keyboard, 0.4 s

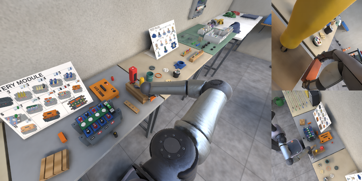R 117 593 460, 0 100 0, 72 0 69, 57, tips 12 5 105, 20 74 106, 6 74 105, -8 36 47. Base. Head -48 49. Camera 643, 0 75 66, 100 0 0

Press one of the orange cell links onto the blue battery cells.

> a45 r75 s43 x15
